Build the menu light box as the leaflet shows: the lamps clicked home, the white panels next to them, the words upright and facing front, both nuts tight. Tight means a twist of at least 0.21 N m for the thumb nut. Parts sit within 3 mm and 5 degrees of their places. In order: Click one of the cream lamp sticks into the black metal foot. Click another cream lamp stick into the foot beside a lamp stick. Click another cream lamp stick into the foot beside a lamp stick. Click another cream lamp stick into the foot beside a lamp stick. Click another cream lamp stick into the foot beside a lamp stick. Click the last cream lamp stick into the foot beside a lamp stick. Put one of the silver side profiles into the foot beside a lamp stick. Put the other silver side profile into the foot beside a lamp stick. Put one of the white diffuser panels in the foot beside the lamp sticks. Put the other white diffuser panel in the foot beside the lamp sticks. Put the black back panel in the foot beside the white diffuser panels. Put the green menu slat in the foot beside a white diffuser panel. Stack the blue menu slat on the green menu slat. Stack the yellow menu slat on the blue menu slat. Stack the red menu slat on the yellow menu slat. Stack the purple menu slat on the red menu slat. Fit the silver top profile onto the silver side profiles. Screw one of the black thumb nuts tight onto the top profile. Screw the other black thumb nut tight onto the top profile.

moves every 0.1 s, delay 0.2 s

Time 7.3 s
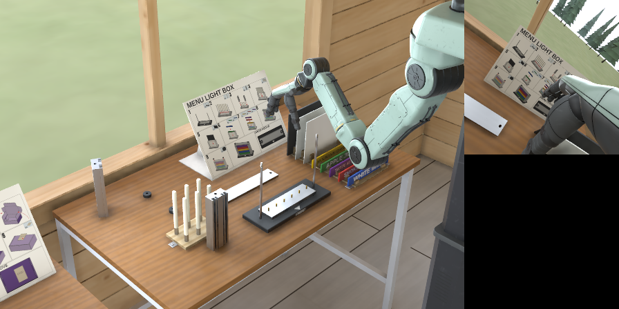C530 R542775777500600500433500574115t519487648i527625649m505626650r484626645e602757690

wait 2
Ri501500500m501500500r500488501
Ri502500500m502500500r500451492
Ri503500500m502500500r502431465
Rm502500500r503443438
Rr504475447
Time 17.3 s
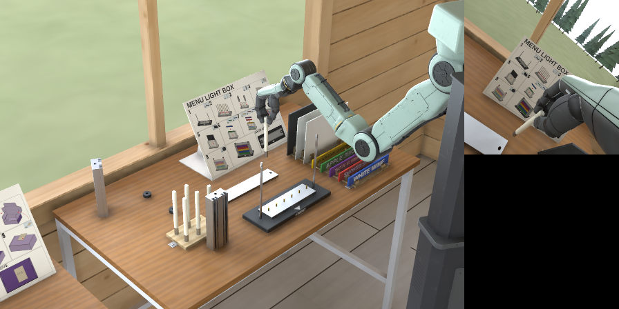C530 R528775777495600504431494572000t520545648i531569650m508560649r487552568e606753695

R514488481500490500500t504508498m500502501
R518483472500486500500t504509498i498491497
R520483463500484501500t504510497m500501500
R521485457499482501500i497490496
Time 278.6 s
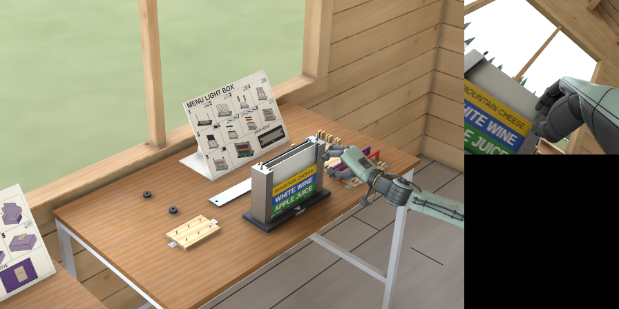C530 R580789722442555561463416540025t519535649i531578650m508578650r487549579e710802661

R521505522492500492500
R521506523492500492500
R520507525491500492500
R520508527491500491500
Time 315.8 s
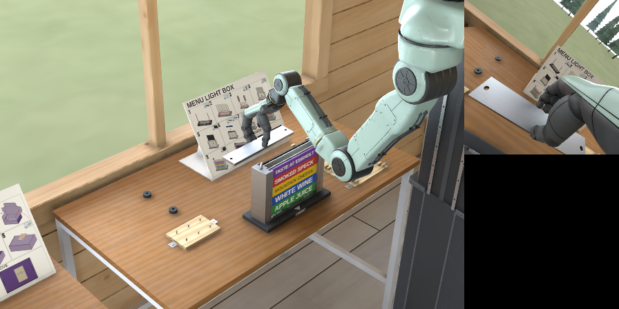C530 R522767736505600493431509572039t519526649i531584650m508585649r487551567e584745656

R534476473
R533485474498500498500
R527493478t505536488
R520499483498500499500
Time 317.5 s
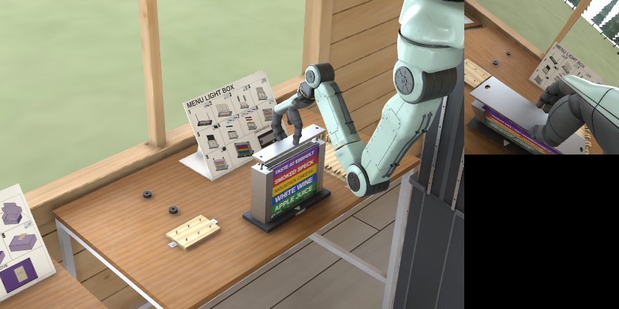C530 R543763720507599489432513572039t520526649i531585650m508585649r487551567e594752645

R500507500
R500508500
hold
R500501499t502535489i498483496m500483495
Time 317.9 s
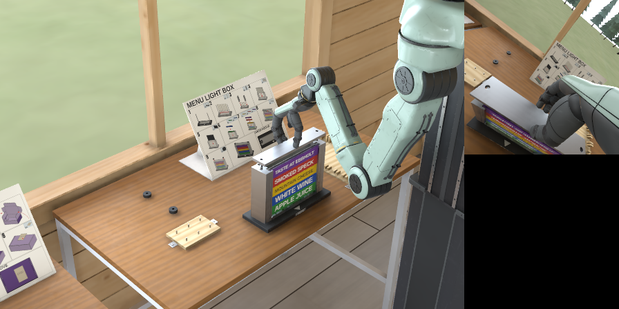C530 R543766720506599489432513572039t521527649i530585650m508585649r487551567e595753644

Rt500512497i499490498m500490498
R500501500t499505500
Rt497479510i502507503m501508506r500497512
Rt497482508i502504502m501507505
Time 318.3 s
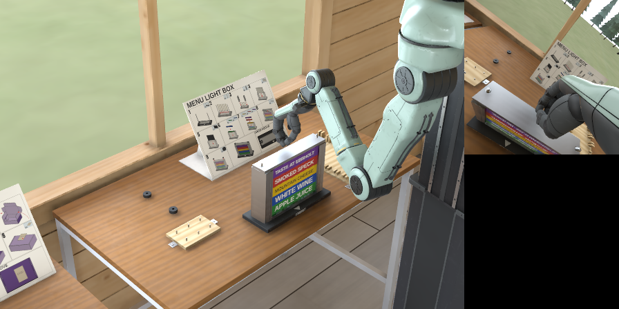C530 R543767720506599489432513572000t523559640i529570647m507566644r487551567e595753644

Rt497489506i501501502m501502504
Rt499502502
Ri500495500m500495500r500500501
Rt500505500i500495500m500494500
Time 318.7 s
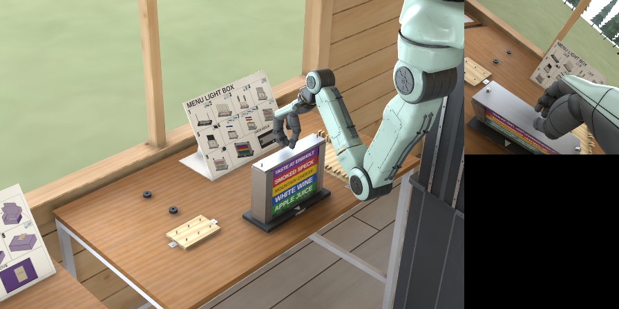C530 R543767720506599489432513572008t519544649i530573650m509570650r487548579e595753644

R500498500t500496500i500499500m500502500
R499493499t500491500i500505500m500508500
R496488496500499500500t500488500i500509500m500512500
R489487489501497500500t500488500i500511500m500511500
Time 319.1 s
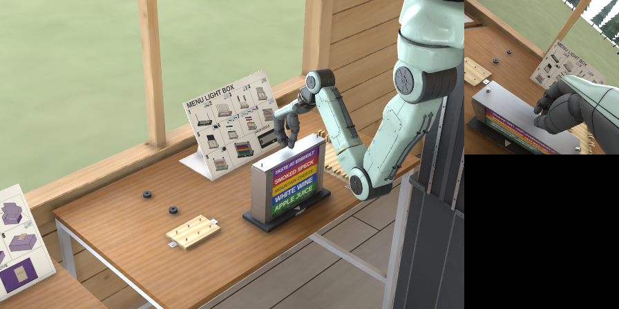C530 R543766720507599489432513572005t519545649i530569650m509568650r487548580e595753644

R480489480501496500500t500488500i500511500m500511500
R471493471500495501500t500489500i500511500m500511500
R465496465500494501500t500491500i500508500m500508500
R463501463501494501500
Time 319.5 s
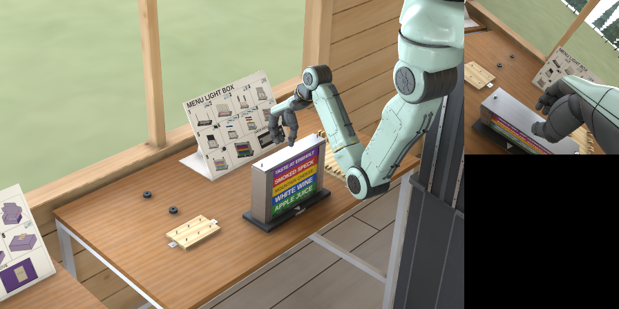C530 R534761712506599490428511568038t519528649i531585650m509585650r487548580e592753642

R463504463501494501500i500502500
R464508463501493501500
R465511464501493501500
R465513464500493502500
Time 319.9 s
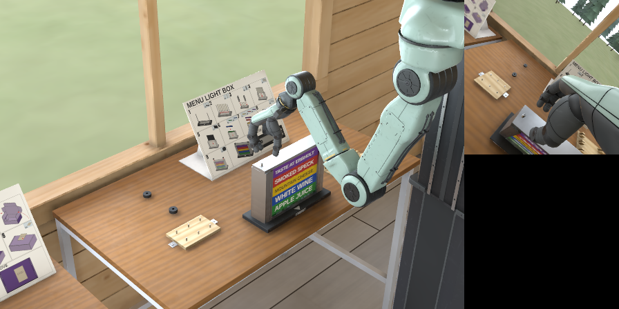C530 R520762697507600493422510562048t519523649i531589650m509589650r487548580e588754635

R465516464500493502500
R466519465501493502500
R467521466501493502500
R468523466501493502500
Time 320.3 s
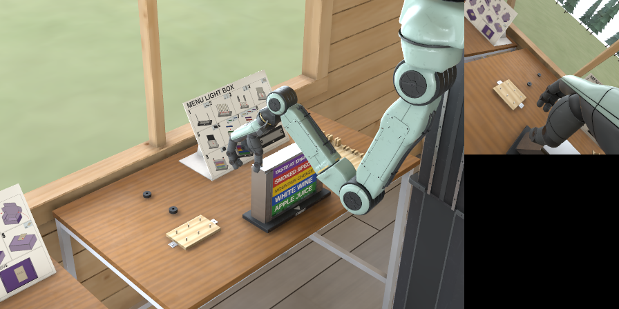C530 R504768681506600495416508553048t519523649i531590650m509589650r487548580e587755628

R469525466501492502500
R470527467501493502500
R470528468500493502500
R470528468500493503500
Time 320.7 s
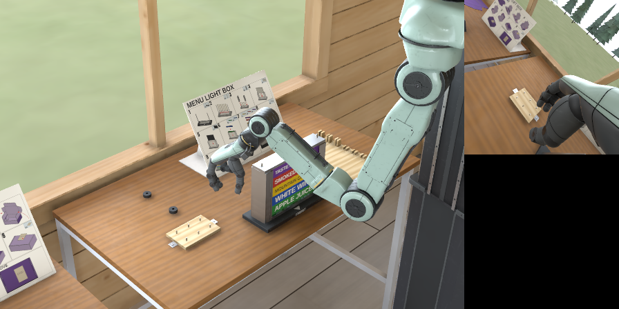C530 R489780665505600498410506543048t519522649i531590650m509589650r487548580e586756623

R470528468501494503500
R471528467501494502500
R470527467500494502500
R469527468500495503500
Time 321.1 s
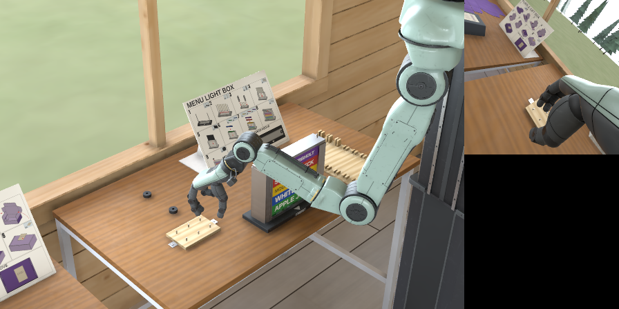C530 R475793650503600499406504533048t519522649i531590650m509589650r487548580e583756620

R470526468500495503500
R472524470500495502500
R475520474501496502500
R482515480
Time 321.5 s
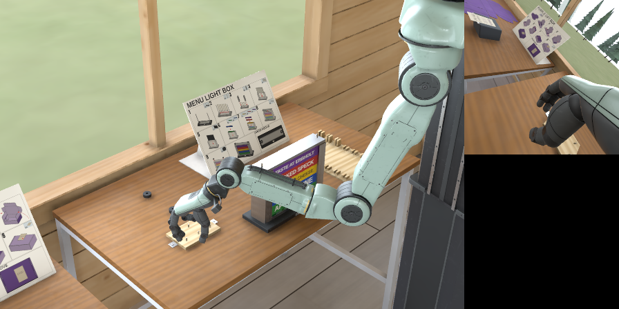C530 R462804636502600500403502526048t519522649i531590650m509589650r487548580e576754617

R488510488500499502500
R495505495
hold
hold
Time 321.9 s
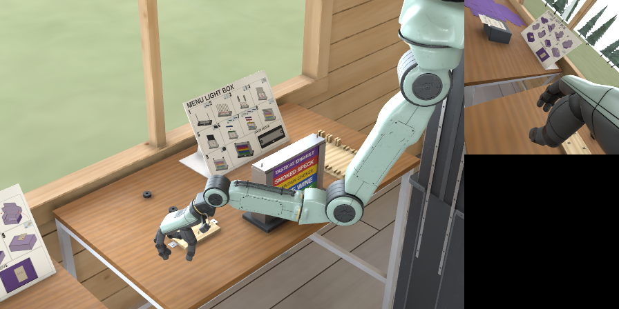C530 R456809629500600501403500523048t519522649i531590650m509589650r487548580e572752616

hold
hold
hold
B502500497
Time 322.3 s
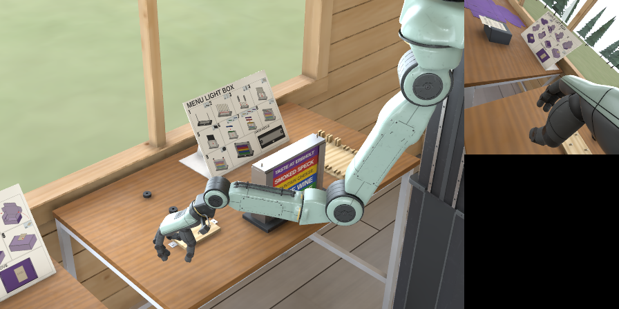C530 R456809629500600500403500523048t519522649i531590650m509589650r487548580e573752616

B506500489
B511500478
B517500468
R498501501 B522499459
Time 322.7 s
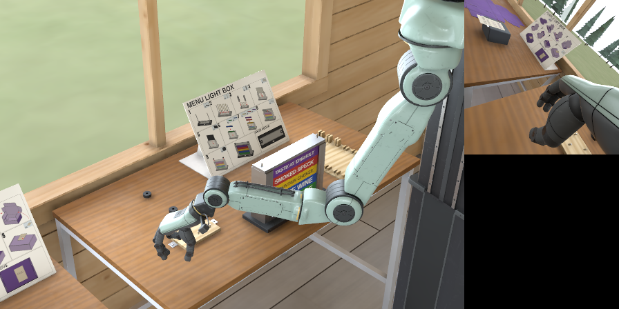C530 R456809633499600500403499526048t519522649i531590650m509589650r487548580e570752616

B525499451
B528499447
B531498442
R501499501 B533498438
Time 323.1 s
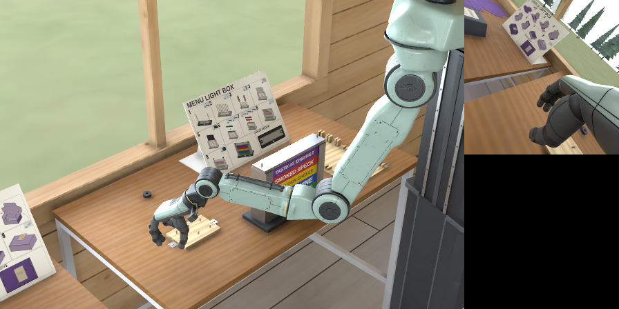C530 R449809654500600500408500540048t519522649i531590650m509589650r487548580e560752620

R500500501 B533498438
B533498439
B532498440
B530498445
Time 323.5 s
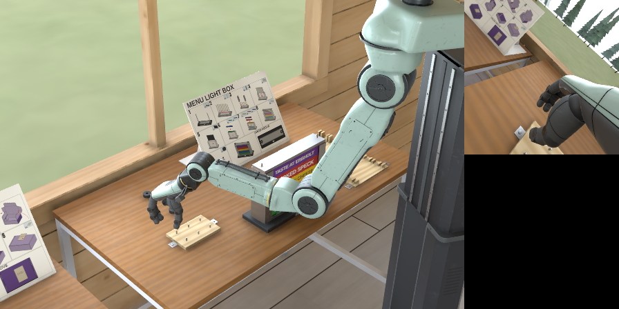C530 R445809678500600500416500555048t519522649i531590650m509589650r487548580e548752626

B527499450
B523499458
B518499465
R500499499 B513499474
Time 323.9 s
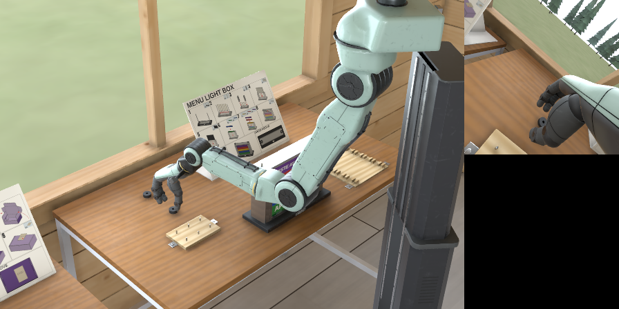C530 R446809702500600500427500568048t519522649i531590650m509589650r487548580e539752633

B508499485
R500499498
hold
hold
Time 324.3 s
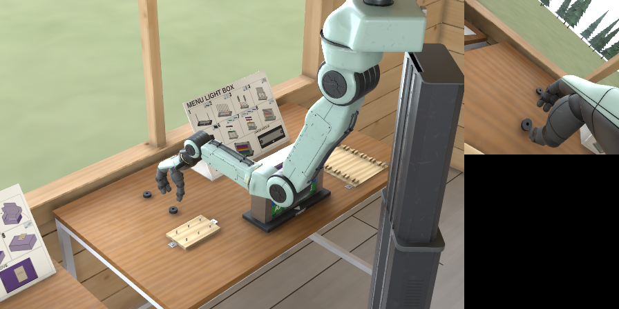C530 R447809711500600500431500573048t519522649i531590650m509589650r487548580e537752636

hold
hold
R499501500
R499507500
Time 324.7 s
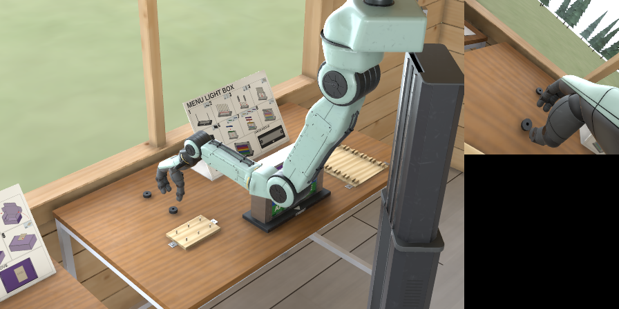C530 R447809710500600500431500573048t519522649i531590650m509589650r487548580e537752636

R498513500
R498515501
R499515501
R500509500
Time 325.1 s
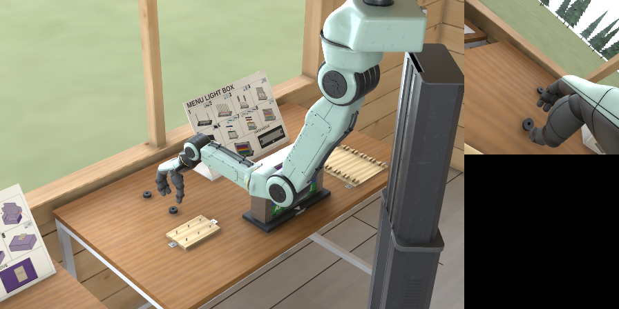C530 R446813711500600500431500573048t519522649i531590650m509589650r487548580e536752636

hold
R501500499
hold
R500500500
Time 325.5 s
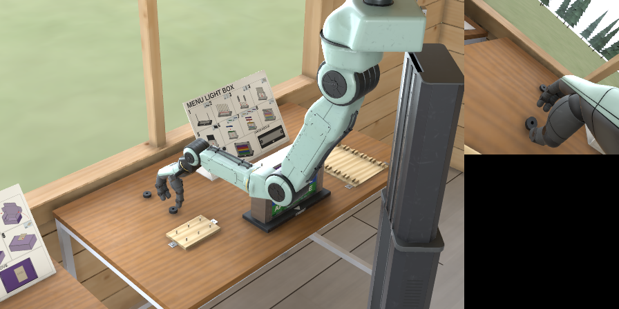C530 R446816711500600500431500573048t519522649i531590650m509589650r487548580e536752636

hold
R500503500t500505500i500496500m500496500
R500508500t500507500i500495500m500495500
R500512500t500507500i500495500m500495500
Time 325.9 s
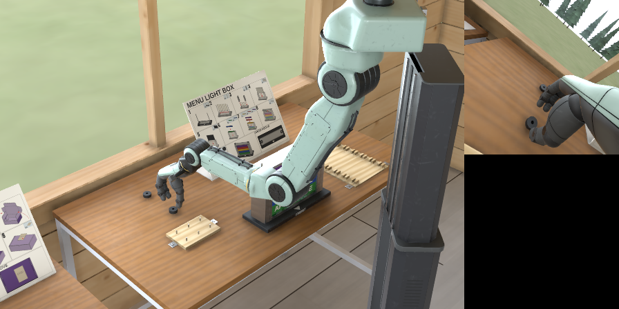C530 R446816711500600500431500573048t519523649i531590650m509589650r487548580e536752636

R500516500t500506500i500495500m500495500
R500517500t500505500i500495500m500495500
R500513500t500505500i500495500m500495500
R500507500t500505500i500495500m500495500
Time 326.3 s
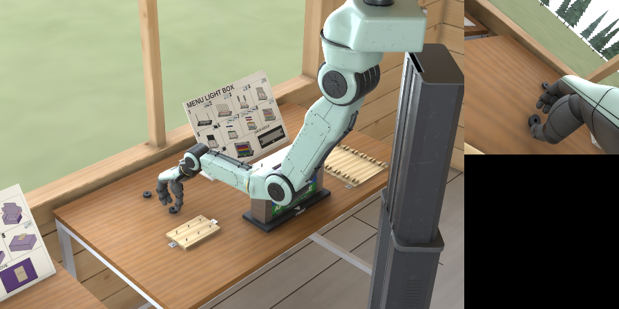C530 R446823711500600500431500573031t519532649i531582650m509581650r487548580e535751637

Rt500505500i500495500m500495500
Rt500501500i500497500m500495500
Rt500505498i500498499m500499499
Rt501510497i499497499m499497498r500501497
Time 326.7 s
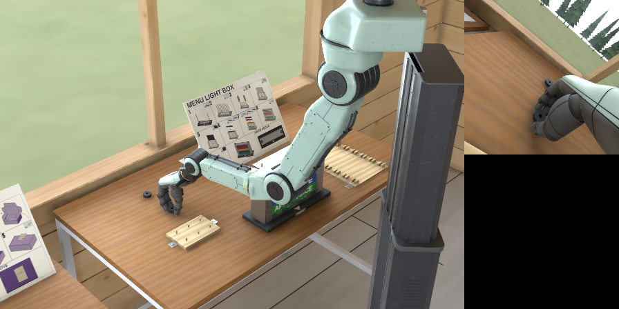C530 R446825711500600500431500573023t519535650i531578650m509577650r487548580e535751637

Rt501515495i499495498m499496497r500500496
Rt501513496i499494498m499494498
Rt501512497i499493498r500500497
Rm500494498r500500497
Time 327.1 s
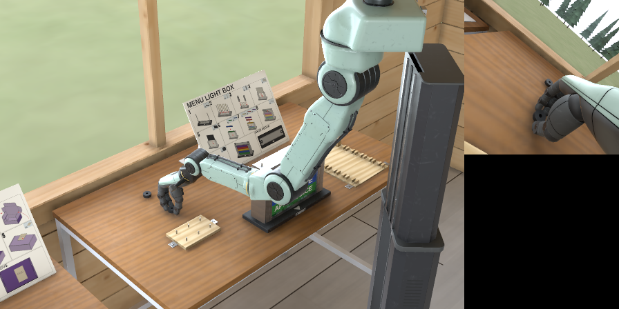C530 R446825711500600500431500573021t520537648i530578650m508577649r487548576e535751637

R500496500r500500497
R501488500r500501497
R506480501m500495498r500501497
R516473504
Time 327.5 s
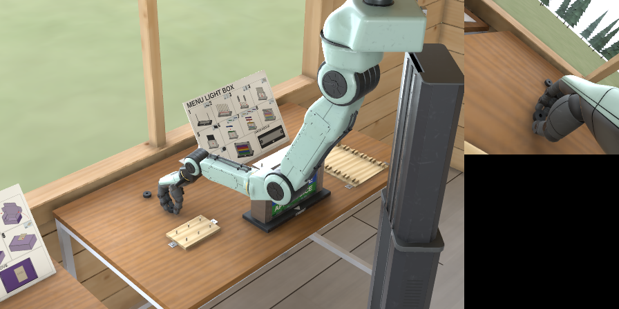C530 R446823711500600500431499573021t520537648i530578650m508576649r487549573e535752637

R526470507r500501497
R534469509499501500500
R540469512
R542470513t500512497r500501498
